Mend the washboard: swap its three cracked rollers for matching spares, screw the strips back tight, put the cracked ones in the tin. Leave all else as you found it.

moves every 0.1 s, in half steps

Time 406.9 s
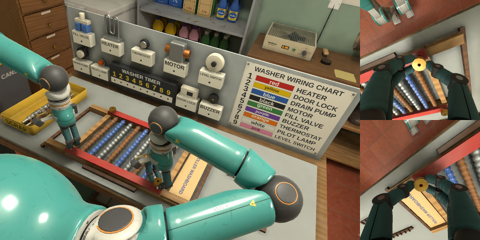C540 R500659363500600500445500584018t500482645i512517646m488517646e562612323 L425659398500600500435500576019t500519645i512482647m488483646e355588421

R500508500 L499508501
R500508500 L501510501
R500508500 L501510499
R500510500 L499510499i500509497m500506498
Rt500508497m500494498 Lt500490497i500510497m500506498
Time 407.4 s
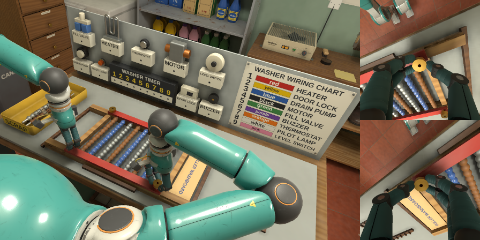C540 R500661363500600500445500584018t500483645i512518646m488517646e562613323 L425661398501600500435500576018t500519645i512483646m488484646e355589421

Lt500488496i500510497m500507498
R500500500
hold
L500506500
L500496500
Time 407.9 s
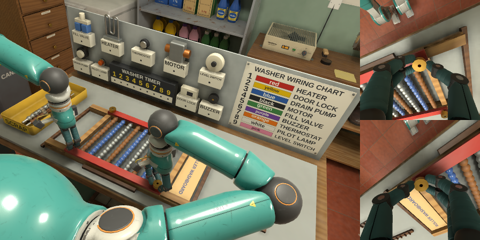C540 R500662363500600500445500584018t500483645i512518646m488517646e562613323 L425661398500600500435500576018t500519645i512483646m488484646e355589421

L503484500
L511480506t500490497i500509497m500506498
L519486510t500493497i500508497m500505498
L515494508
Lt500492497
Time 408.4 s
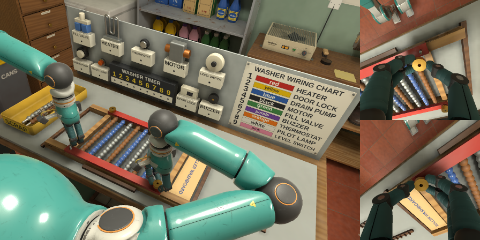C540 R500662363500600500445500584018t500483645i512518647m488517646e562613323 L428658400500600500435500576019t500519645i512483647m488484646e357588421

hold
hold
L489506494
L478512487500498500500
L482512489
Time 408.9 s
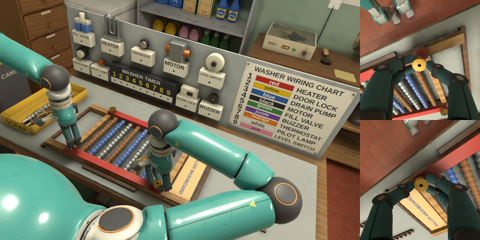C540 R500662363500600500445500584018t500483645i512518647m488517646e562613323 L425659398500600500434500575019t500519645i512483647m488484646e355589421

L493506495
L500506500
L501508501
L500510500
L500510500
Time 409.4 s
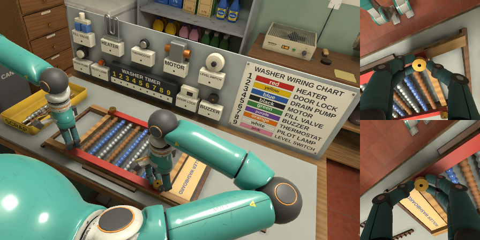C540 R500662363500600500445500584018t500483645i512518647m488517646e562613323 L425661398500600500434500575019t500519645i512483647m488484646e355590421

hold
hold
hold
R500506500 L500506500
R500512500500508500500 L500512500500508500500
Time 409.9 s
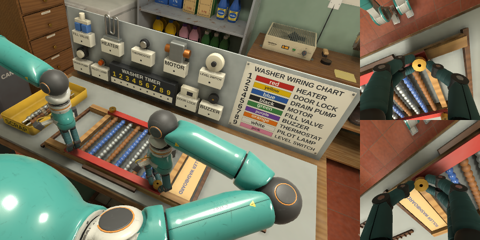C540 R500662363500600500446500584018t500483645i512518647m488517646e562613323 L425663398500600500435500576019t500519645i512483647m488484646e355590422

R500510500500550500500 L500510500500550500500
R500504500500594500500i500492497e499488496 L501504501501594501500i500509497e501508504
R500504500500616500500t500509497i500491497m500493498 L501504501501618501500t500490497i500510497m500506499
R500504500500620500500t500511496i500490497 L501504501501624501500t500489496i500511496m500507498
R500504500500622500500t500512496m500492498 L500504503501624501500t500488496e501512504
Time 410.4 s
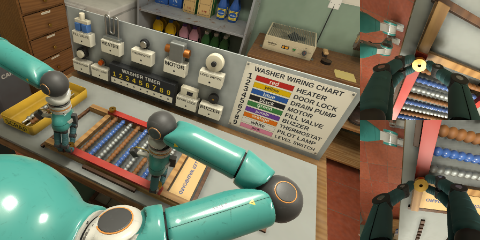C540 R500663363500600500530500595017t500482645i512517646m488517645e562611323 L425663398500600500519500598018t500518645i512483646m488484646e356593423

R500504500500622500500 L501504501501622501500
R500502500500622500500e497488497 L501502501501622501500t500489496
R501504501500622500500 L500502503500624503500
R501504501500624500500 L500504500501624501500e500514506
R501504501500622500500 L500504500501624501500
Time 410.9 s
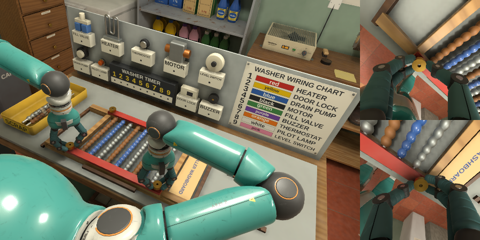C540 R499663364500600500599500515017t500482645i512517646m488516646e562609323 L425663397500600500597500526017t500518645i512484646m488484646e356597424

R501504501500622500500e500486494 L499502501501624501500
R501504501500622500500 L500502503501624501500e501514504
R501502501500622500500 L500502503500624500500
R503504503500622500500 L500504503501624501500e498510504
R503504503500622500500 L500502503501622501500
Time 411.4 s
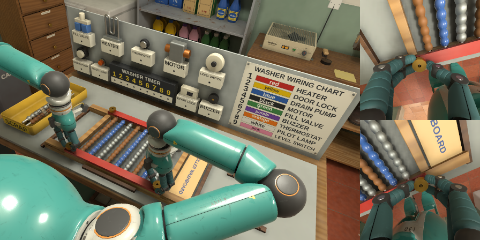C540 R500663364500600500558500418017t500482645i512517646m488517646e561606322 L425663397500600500565500424017t500519645i512484646m488484646e356600425

R503504500500622500500 L500502503501622501500
R503504500500622500500 L500502503500622500500e498518504
R503504500501622499500 L500502503500624500500
R503504500501622499500 L500502503501624501500e501514504
R503504500501622501500 L500502503501624501500
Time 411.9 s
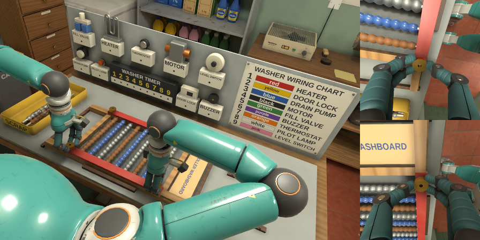C540 R500663364500600500452500412017t500483645i512517646m488517646e561604322 L425663397500600500461500408017t500519645i512484646m488485646e357604427

R503504500501622501500e498490494 L500502503501624501500e501512504
R503504500500622500500t500509497i500493498m500494498 L500502503500624500500t500491497i500507498m500505499
R504504499500620500500t500503499i500497499m500498499 L500502503500622500500t500497499i500502499m500502499e500512503
R503504500500604500500t500499500i500501500m500501500 L500502503501606501500t500501500i500499500m500499500
R501502499500524500500t500497500i500502500m500502500e499496499 L501500501501524501500t500502500i500498500m500498500
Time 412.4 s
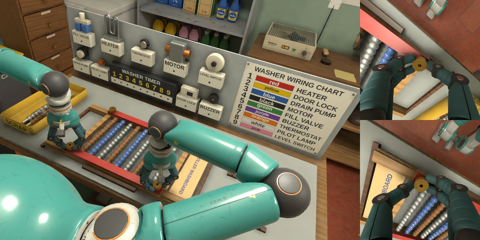C540 R500663364500600500400500490020t500482645i512519646m488518646e561602320 L425663397500600500401500483020t500520645i512482646m488484646e357607427

R500498500500434500500t500496500i500503500m500503500 L500498500500434500500t500503500i500497500m500496500
R499498501500388500500t500496500i500503500m500504500 L500498500499390499500t500504500i500496500m500496500e495482494
R499500501500380500500t500496500i500504500m500504500 L499500499499380499500
R499500501500380500500t500497500e500504503 L501498499500380500500m500497500
R500500500499378499500t500498500 L501500499500378500500i500498500m500497500
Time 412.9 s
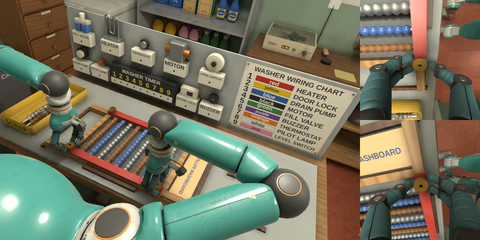C540 R500663364500600500455500411030t500476645i512523647m488524646e561603321 L425663397500600500461500408029t500524645i512478646m488479646e357604427

R500498500499378499500 L501500499499378499500i500498500m500497501e499486496
R499500501500378500500t500499500 L500500500499378499500i500498500
R497500500500378500500 L501498501500380500500e499482496
R499500499499380499500 L501500501500380500500
R499498499499380499500e501506504 L501500501500380500500
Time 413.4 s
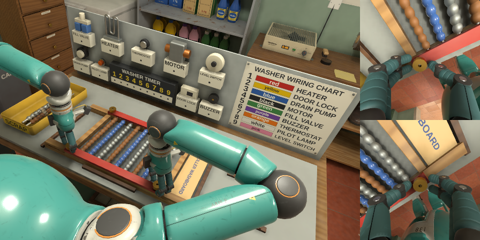C540 R500663364500600500560500420032t500475645i512524647m488524646e561606322 L425663397500600500566500425031t500524645i512476647m488477647e357600426

R499500499499378501500 L501500501499378499500
R499500499499378501500 L501500501500378497500
R500502500500378500500e501506501 L500500500500378500500e500484494
R500500500500378500500 L500498500500380500500
R500500497500378500500 L500498500500380500500
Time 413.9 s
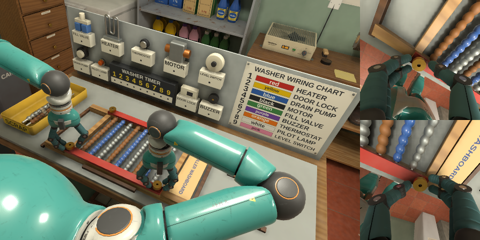C540 R500663364500600500598500520032t500475645i512524647m488524646e562608322 L426663398500600500597500526031t500524645i512476647m488476647e356597424

R501498499500378500500 L499500501499378499500e498488494
R501500499500380500500 L500500503499378499500
R500500500499380499500e500506503 L499500501499380499500e499486493
R501500499499378499500 L499500501500380500500
R500498500500378500500 L497500500500378500500e502482493
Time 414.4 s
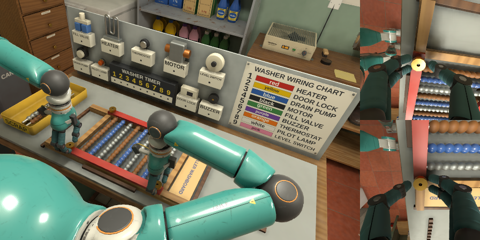C540 R500662363500600500526500597032t500475645i512524647m488524646e562611323 L425663398500600501520500598031t500524645i512476647m488476647e356593423

R500500500500378500500t500504500i500496500m500497500 L500500500499378499500t500497500i500504500m500504500
R503502500500378500500i500495500m500496500 L500502500499378499500t500496500i500505500m500505500
R503504500499386499500t500504500i500495500e501512501 L497504500499388499500m500505500e499488493
R501502501499428499500t500504500i500495500m500496500 L499502499500428500500t500496500i500505500m500505500
Rt500504500i500495500m500496500 Lt500496500i500505500m500505500
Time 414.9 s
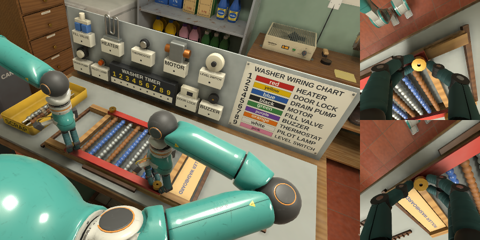C540 R500663364500600500442500581022t500480645i512519647m488519646e562614323 L425663398500600500437500578022t500520645i512481647m488481647e356590421

R500500500500496500500t500502500i500500499m500496500 Lt500499501m500501500
Rt500501500i500498499m500501500 Lt500496499i500503499m500504499
Rt500505498i500494498m500498499 Lt500491496i500506497m500508496
R500500500500508500500t500509496i500491497m500495498 L501502501500508500500m500508497
R499500499500550500500m500494498 L501500501500550500500
R499500499500594500500t500509497 L501500501500594500500t500491497i500507498m500508498
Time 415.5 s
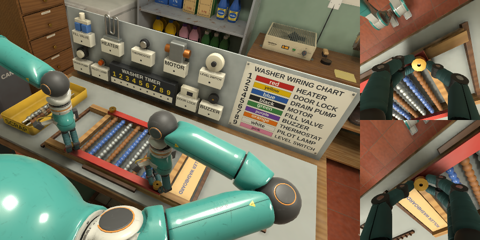C540 R500663363500600500454500589019t500482645i512518646m488518646e562614323 L425663398500600500449500586019t500519645i512482646m488482646e356590422

R497500500501616501500i500492498e499486496 L501500501500616500500i500508498e501512504
R499500501501622501500 L500500500501620501500m500509497
R499500501500622500500i500491498 L500500500501622501500
R499500501500622500500t500510496i500491497m500494498e497488500 L500500500501622501500t500491497e501510504
R499500501500622500500t500508497i500492498m500496499 L501500501500622500500t500490496i500508497m500510497
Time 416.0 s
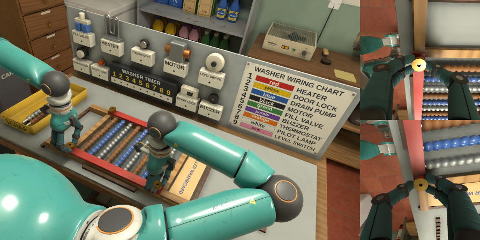C540 R500663363500600499558500582019t500481645i512518647m488517646e562611323 L425663398500600500553500585019t500519645i512483646m488482647e356594423

R500500503503622500500t500509497 L500500500500622500500t500488496i500509497m500511497
R500500503500622500500i500493498e497490500 L500500500501622501500i500510497
R500500503500622500500 L500500500501622501500m500511496
R501500504500622500500t500511496i500491497m500495498 L500500500501622501500i500509497e498508504
R503500503501622499500t500512496m500494498e499486496 L500500500500622500500
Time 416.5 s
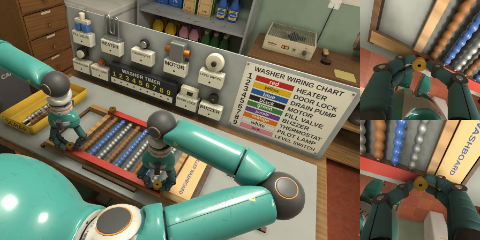C540 R499663363500600499599500484019t500481645i512518647m488517646e562608323 L425663397500600500599500489018t500519645i512484646m488483647e357598425

R503500503501622499500i500490497m500493498 L500500500500622500500
R503500503501622499500t500513495 L500500503500622500500
R503500503500622500500m500494498 L499500501501622501500e503512503
R504500502500622500500 L500500500501622501500
R506500500501622499500e499488493 L500500500500622500500
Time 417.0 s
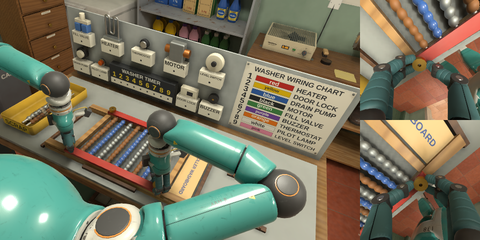C540 R499663364500600499529500404019t500481645i512517647m488516646e561606322 L425663397500600500534500406018t500519645i512484646m488483646e357601426

R506500500501622499500 L500500503500622500500
R504500499501622499500 L499500501500622500500e499510501
R504500499500622500500 L499500501501622501500
R504500499500622500500 L500500503503622500500
R503500497500622500500t500509497i500492498m500495499e499488493 L500500503500622500500t500490496i500506498m500507498e500512503
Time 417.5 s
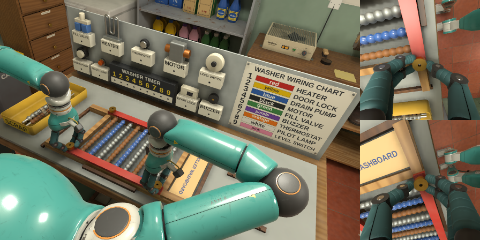C540 R500663364500600500426500432019t500481645i512518647m488517646e561604321 L425663397500600500430500428018t500519645i512484646m488483646e357606427

R503500497500622500500t500503499i500497499m500498499 L500500503500620500500t500497499i500502499m500502499
R503500497500604500500t500499500i500501500m500501500 L500500503501604501500t500501500i500499500m500499500
R501498499500522500500t500498500i500502500m500502500 L501498501501524501500t500502500i500498500m500498500
R501498499500434500500t500497500i500503500m500503500 L501496499500434500500t500503500i500497500m500497500e499486499
R500498500500388500500t500496500i500504500m500503500 L501496499500388497500t500504500i500496500m500496500
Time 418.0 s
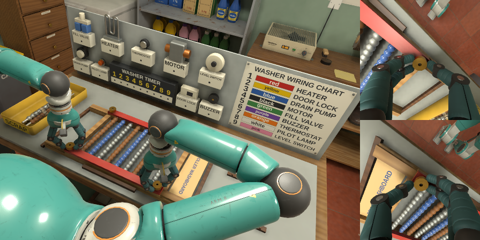C540 R500663364500600500405500468024t500479645i512521647m488519646e561602320 L425663398500600500407500463024t500522646i512481647m488481647e357607427

R499498501500378500500t500497500e500504503 L501498499500378497500t500504500i500495500m500495500
R499500501499378499500 L499502499499378499500t500502500e500486494
R500500500499378499500t500499500i500502499m500501500 L499500499497378500500
R499500499500378500500m500502500 L501498499499380499500e500480494
R497500500500380500500t500499500 L503500500500380500500
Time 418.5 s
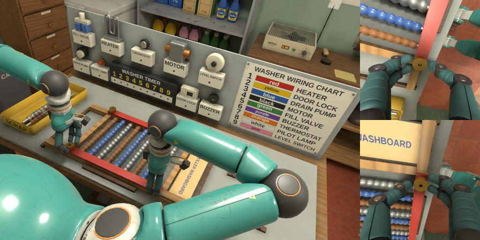C540 R500663364500600500487500401030t500476645i512524647m488522646e561604321 L425663397500600500492500400032t500525646i512476647m488476647e356602426

R499500501500378500500 L503500500500378500500
R500502500499378499500e500508503 L500502500499378499500e499486496
R500500500500378500500 L500500500499378499500
R499498499500378500500 L500498500499378499500
R499500499500378500500e501508501 L501498501500378500500e499482496
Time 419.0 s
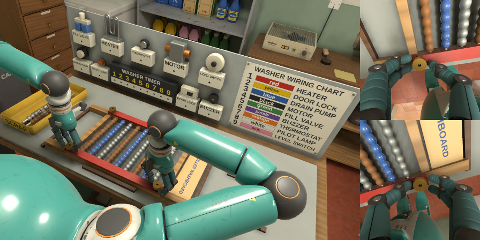C540 R500662364500600500584500445032t500475645i512524646m488523646e561607322 L425663397500600500586500449032t500525646i512476647m488476647e356599425

R499500499499378499500 L501500501500378500500
R499500499499380499500 L501500501500378500500
R501500499499380501500e501508501 L500502503499378499500e498488494
R501500499499378501500 L500500503499378499500
R501500499500378500500 L499498501500380500500
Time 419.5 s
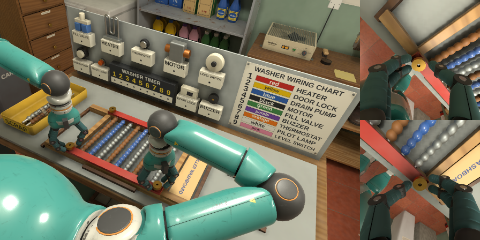C540 R500662363500600500586500551032t500475645i512524646m488523646e562609322 L426663398500600500583500556032t500525646i512476647m488476647e356595424

R500500500500378500500e501508501 L500500500500380500500e499484496
R501500499499380499500 L500500500499378499500
R501500499500380500500 L497500500499378499500
R500502500500378500500t500504500i500496500m500497500 L497500500499378499500t500496500i500504500m500504500e500484492
R501502501500378500500t500505500i500491500m500496500 L499502499500378500500t500495500i500505500m500505500
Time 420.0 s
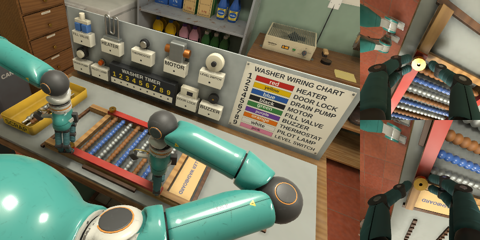C540 R500662363500600500493500600031t500476645i512524646m488523646e562613323 L425663398500600500487500599030t500524646i512477647m488477647e356591422

R503502500499386499500i500496500e500506503 L500502500500386500500t500495500i500505500m500505500
R500502500499428499500t500505500i500495500m500496500 L500504500500428500500t500495500i500505500m500505500
R500502500500472500500t500504500i500501500m500496500 Lt500499500i500501500m500501500
Rt500501500m500496500 L500500500500496500500t500495498i500504498m500503498
R500500500t500502499i500498499m500499500 Lt500492496i500507497m500506497
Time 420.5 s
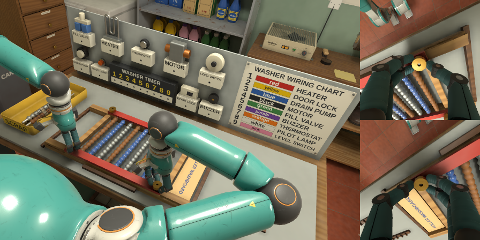C540 R500663363500600500441500581021t500481646i512520647m488518647e562614323 L425663398500600501437499578021t500519646i512481647m488482646e356590422

R500500500500510500500t500507497i500493498m500496498 L499500501500508500500t500492497m500505498
R500500500500550500500 L500500500500550500500t500492497i500508498m500505499
R500500500500594500500t500508497m500495498 L501500501500594500500e500508503
R499500501500616500500t500508497i500494498 L501500501500616500500
R499500501500622500500 L500498500500622500500
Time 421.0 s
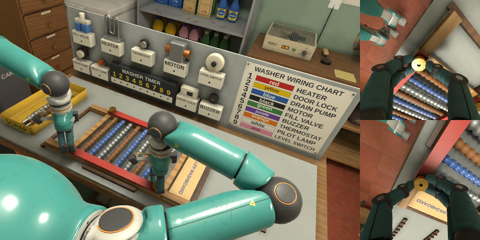C540 R500663363500600500494500600018t500482645i512518646m488517646e562613323 L425663398500600500489500599018t500518645i512481647m488483646e356592422

R499500501500622500500e499486496 L500500500501622501500e502514506
R499500501501622501500t500510497i500493499m500495499 L500500500501622501500
R499498501503622500500t500511496i500492498m500494498 L500500500501622501500t500492497m500506498e501508504
R500498503501622499500t500512495 L500500500501622501500t500490497i500509497
R500500503500622500500i500491497m500494498 L500500500501622501500t500489496i500510497m500507498
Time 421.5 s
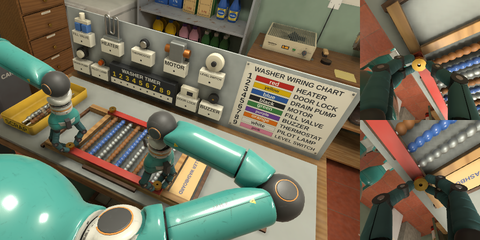C540 R500663363500600500587500548018t500482645i512517646m488516646e562610323 L426663397500600500585500553018t500518645i512482646m488484646e356595424

R501500504500622500500i500492497e499488499 L500500500500622500500t500488496e498512504
R503500503500622500500 L500500500500622500500
R503500503500622500500 L499500501500622500500
R503500503500622500500 L499500501501622501500e501514504
R503498503501622499500e499484496 L501500501503622500500
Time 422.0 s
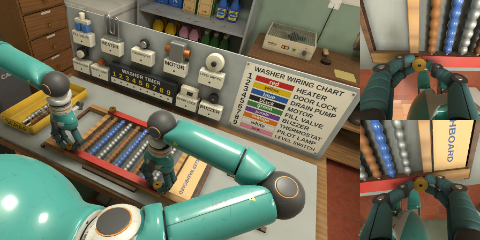C540 R499663364500600499582500443017t500482645i512517646m488516646e561608323 L425663397500600500585500447017t500518645i512483646m488484646e357599425

R504500502501622499500 L500500503501622499500
R504500502501622499500 L499500501500622500500
R504500499500622500500 L499500501501622501500e501508501
R504500499500622500500 L500500503501622501500
R504498499500622500500e499486493 L500500503501620501500
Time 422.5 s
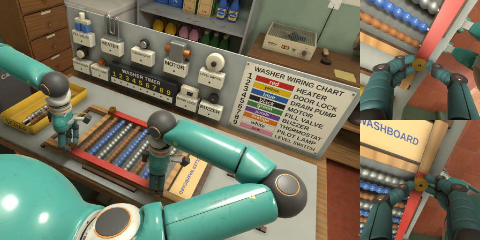C540 R500663364500600500484500401017t500482645i512517646m488516646e561605322 L425663397500600500489500401017t500518645i512483646m488485646e357602426

R504500499500622500500 L500500503500620500500
R503500497500622500500 L500500503500622500500
R503500497500622500500t500509497i500494498m500495499 L500500503501622501500t500491497i500507498m500505499e498514504
R503500497500622500500t500503499i500498499m500498499 L501500501501622501500t500497499i500502499m500502499
R502498496500606500500t500499500i500501500m500501500e498488494 L501498501500606500500t500501500i500499500m500499500
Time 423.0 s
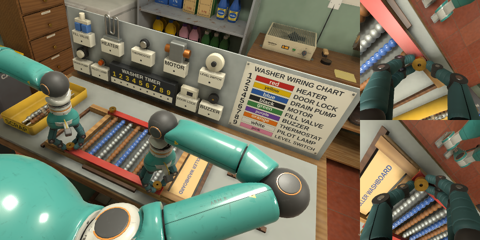C540 R500663364500600500404500471018t500482645i512518646m488517646e561603321 L425663397500600500406500465018t500519645i512482647m488484646e357607427

R500498497500526500500t500498500i500502500m500502500 L501498501500526500500t500502500i500498500m500498500
R500496500500438500500t500496500i500503500m500503500 L500496500501438499500t500503500i500497500m500497500e499488499
R500498500500392500500t500496500i500504500m500503500 L501498499500394500500t500504500i500496500m500496500
R499500501500384500500i500503500m500503500 L501498499499384499500t500505500i500496500m500494500e498480494
R499500501499384499500t500498500i500502500e501508507 L501500499499382499500
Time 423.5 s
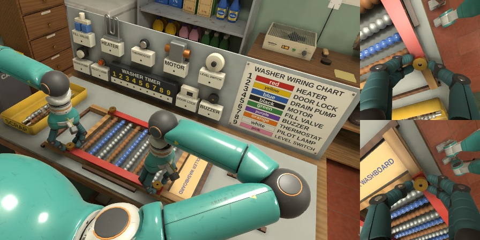C540 R500663364499600500426500433027t500477645i512522646m488521646e561603320 L425663397500600500429500429028t500524646i512478647m488480646e357605427

R499498501499384499500t500498500i500501500m500502500 L499500499500384500500t500501500
R499498501500384500500i500501500 L500500500500384500500
R500502500500384500500i500501500e500504500 L501500499499384499500
R500500500500384500500 L503500500499384499500e499486496
R499500499500382500500m500501500 L500500500500384500500
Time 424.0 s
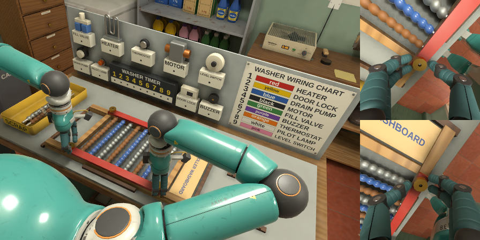C540 R500662364500600500523500403031t500476645i512523646m488523646e561605321 L425663397500600500528500404031t500525646i512476647m488477646e356601426

R499500499500384500500 L500500500500384500500e500480494
R499500499499384499500 L501500501499384499500
R499500499499384499500 L501498501499384499500
R499500501500384500500 L500500500500382500500
R500500500499384501500e501508499 L501500501500382500500e502486496
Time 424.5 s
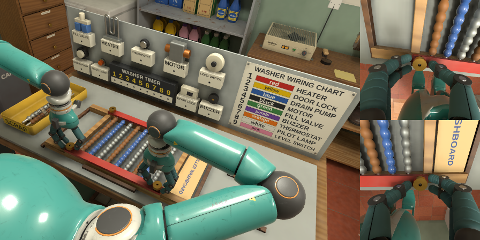C540 R500662364500600500596500473031t500476645i512524646m488524646e562608322 L425663397500600500598500479031t500525646i512476647m488477646e356598425

R500500497499384501500 L501500501500384500500
R500500497500384500500 L499500501500384500500
R501500499500382500500e501508501 L499500501500384500500e498484494
R500500500500382500500 L499500501499384499500
R501500499500384500500 L500498500499384499500
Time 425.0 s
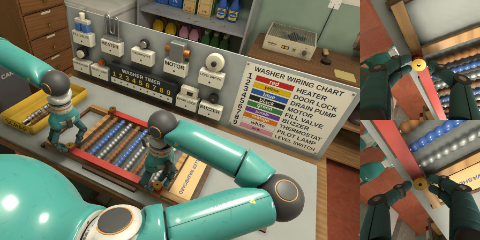C540 R500662363500600500577500564031t500476645i512524646m488524646e562610322 L425663398500600500573500568031t500525646i512476647m488477646e356594423

R501500499499384499500e500508503 L500500500500384500500e500482494
R501500501499384499500 L500500500500384500500
R501500501500384500500 L497500500500384500500
R501502499500384500500t500503500i500496500m500497500 L497502500499382499500t500495500i500505500m500503500
R501502499500384500500t500504500i500495500m500496500e500508500 L500502500499382499500m500504500e499484493
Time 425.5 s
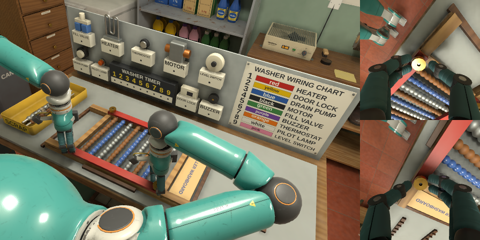C540 R500663363500600500471500596030t500476645i512523646m488524646e562614323 L425663398500600500465500594030t500524646i512477647m488477646e356591422

R500504500500392500500m500496500 L500502500500392500500t500495500i500506500m500504500
R501502501500430500500t500504500i500495500m500496500 L500502500500432500500t500495500i500506500m500504501
Rt500504500i500500501m500496500 L500502500500474500500t500496500i500501500m500504501
Ri500501500m500496501 Lt500499500i500501500m500500499
Rt500501500i500497499m500499500 Lt500495498i500505498m500503498
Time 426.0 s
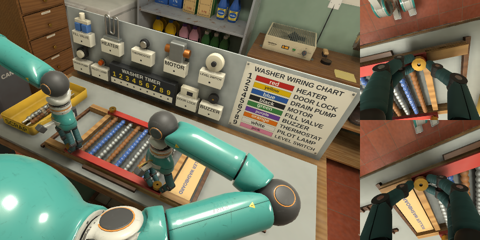C540 R500663363500600500427500568021t500481645i512520647m488518646e562615323 L425663398500600500423500564020t500519646i512482647m488482647e356589421

R500500500500508500500t500504499i500493498m500498499 L500500500500510500500t500491496i500509497m500506497
R499500499500550500500t500506498i500491498m500496498 L500500500500550500500
R499500499500594500500t500508497i500492497m500494498e499488499 L501500501500594500500t500491497i500509497m500505499
R500500500500616500500 L501500501500616500500
R500500500500620500500t500509497i500491497m500494498 L503500500501620501500e502510506
